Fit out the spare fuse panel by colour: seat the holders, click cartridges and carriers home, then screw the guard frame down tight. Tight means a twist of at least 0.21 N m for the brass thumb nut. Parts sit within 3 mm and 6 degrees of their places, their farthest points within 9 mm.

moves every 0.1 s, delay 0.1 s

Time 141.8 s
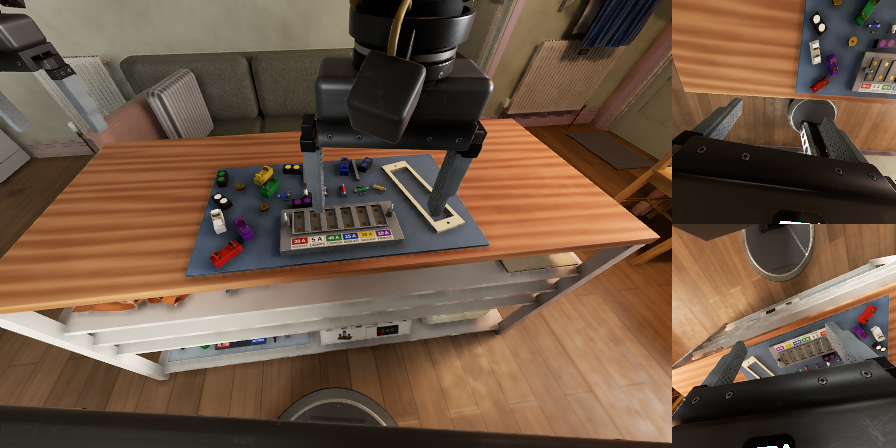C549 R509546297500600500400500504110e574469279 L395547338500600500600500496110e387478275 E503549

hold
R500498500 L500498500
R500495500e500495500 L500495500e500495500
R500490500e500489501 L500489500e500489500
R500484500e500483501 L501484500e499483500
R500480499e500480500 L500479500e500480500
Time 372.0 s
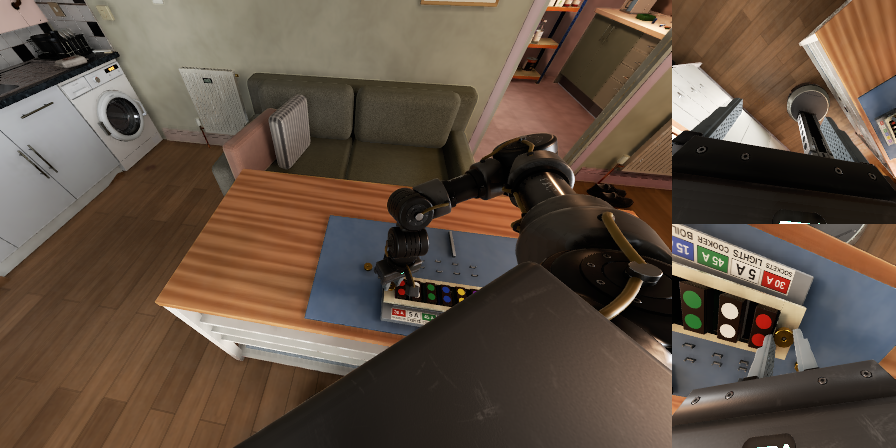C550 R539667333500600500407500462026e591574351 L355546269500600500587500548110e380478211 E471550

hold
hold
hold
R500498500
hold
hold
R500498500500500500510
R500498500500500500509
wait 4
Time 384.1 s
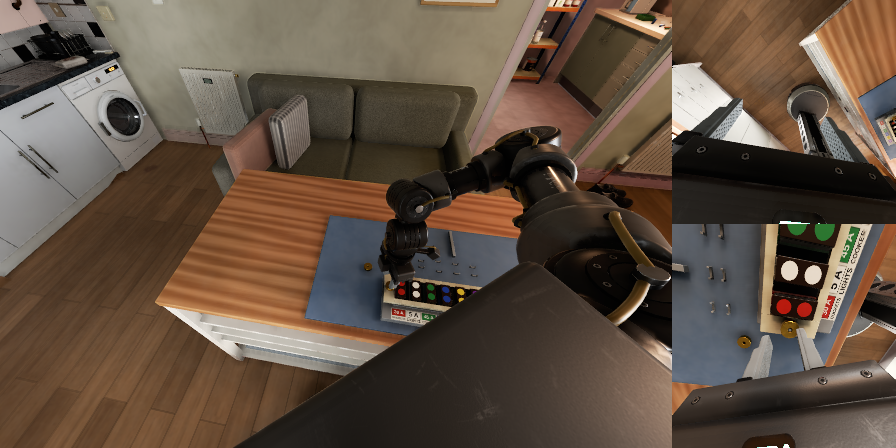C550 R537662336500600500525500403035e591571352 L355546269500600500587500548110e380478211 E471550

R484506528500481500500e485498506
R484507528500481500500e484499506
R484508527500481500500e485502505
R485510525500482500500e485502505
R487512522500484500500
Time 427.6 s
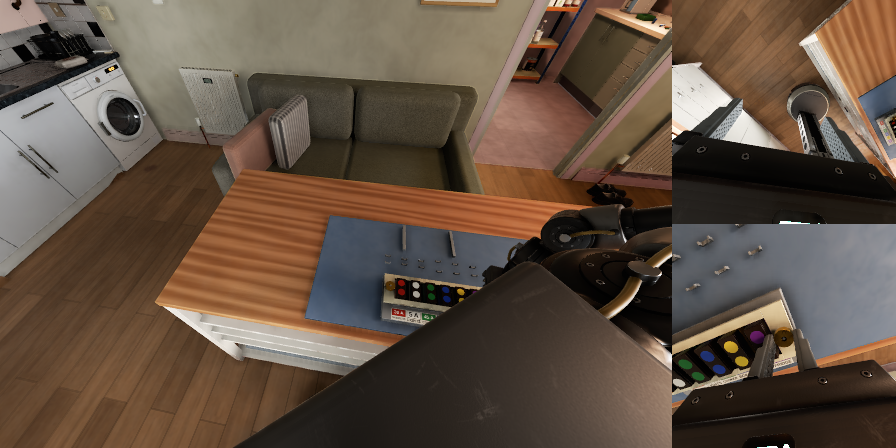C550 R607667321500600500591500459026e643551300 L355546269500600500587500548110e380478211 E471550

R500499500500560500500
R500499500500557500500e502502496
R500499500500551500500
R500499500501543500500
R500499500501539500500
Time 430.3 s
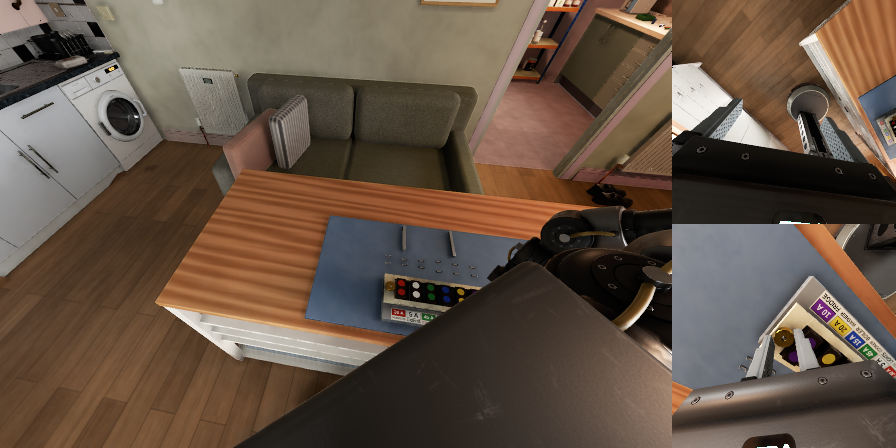C550 R607667322500600500427500432036e643552299 L355546269500600500587500548110e380478211 E471550

hold
hold
R500495500
R500486500
R500475503
R501464507
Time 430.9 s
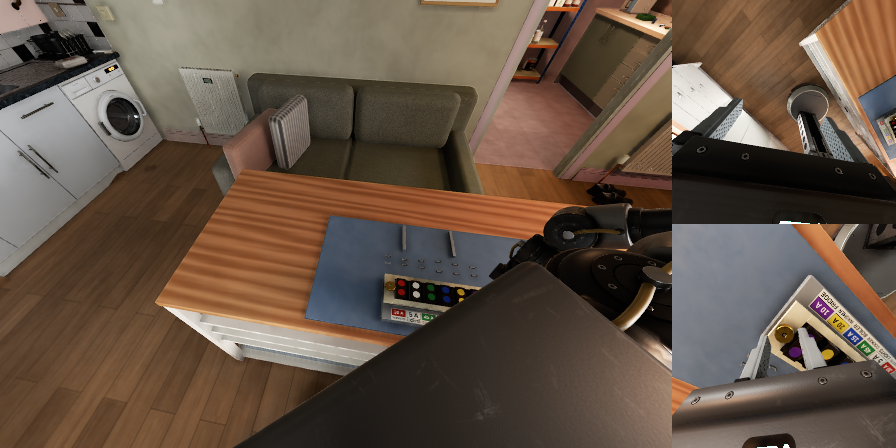C550 R607664322500600500426500433039e644552297 L355546269500600500587500548110e380478211 E471550

R503461517
R505465527
R505473532e499502505
R504480531
R503487524
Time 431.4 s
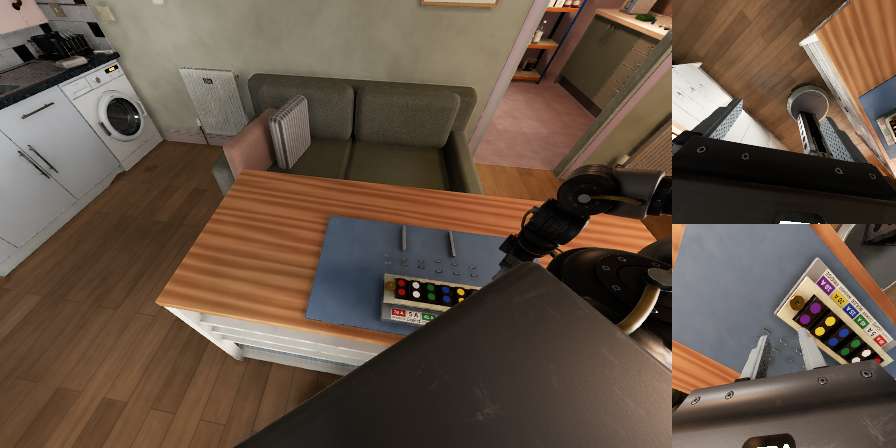C550 R609646334500600500426500433039e645549294 L355546269500600500587500548110e380478211 E471550

R503492515
R502495508
hold
hold
hold
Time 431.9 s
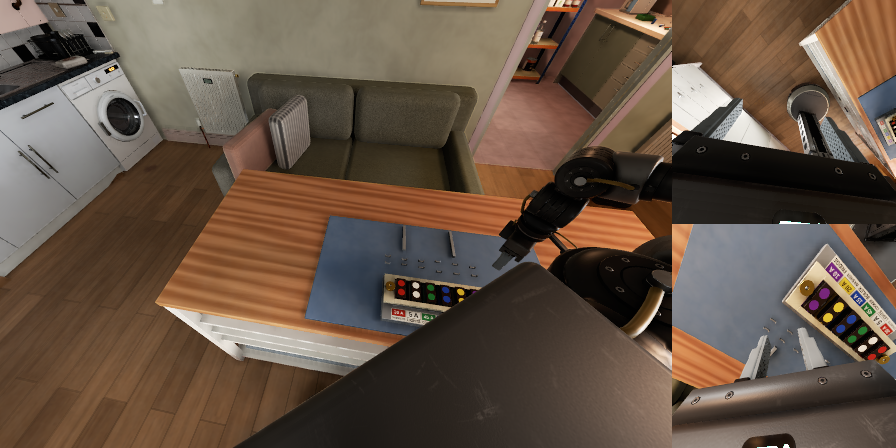C550 R610644339500600500426500433039e644550296 L355546269500600500587500548110e380478211 E471550

hold
hold
hold
hold
hold
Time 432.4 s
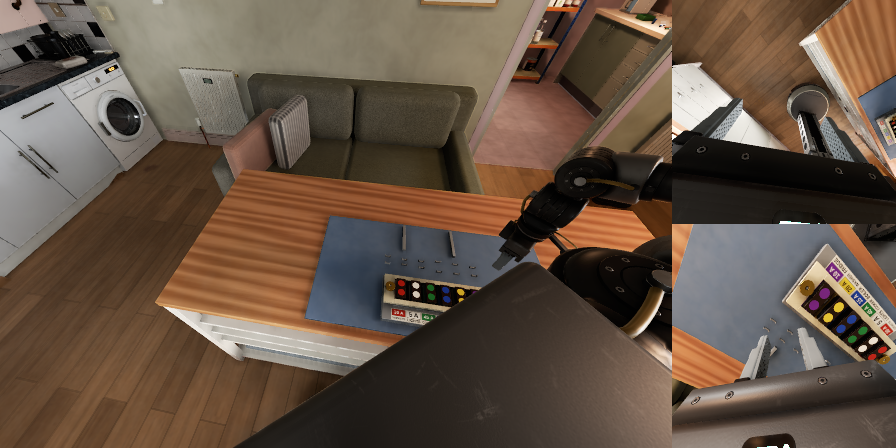C550 R610644339500600500426500433039e644549296 L355546269500600500587500548110e380478211 E471550

hold
hold
hold
hold
hold
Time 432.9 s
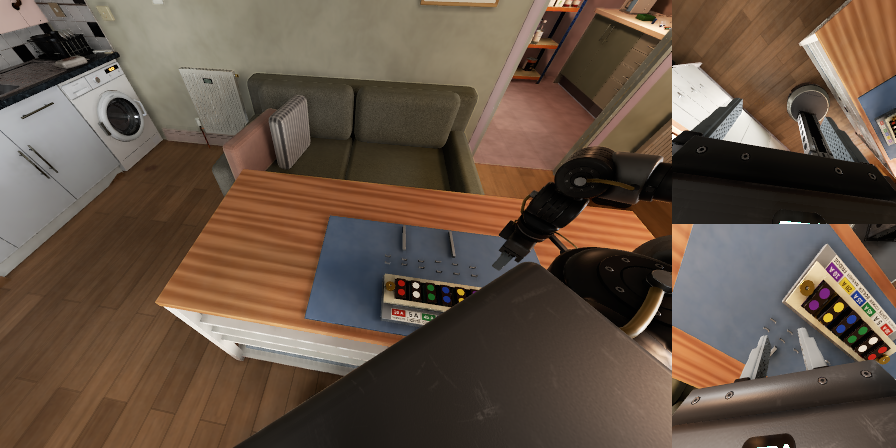C550 R610644339500600500426500433039e644549296 L355546269500600500587500548110e380478211 E471550

done
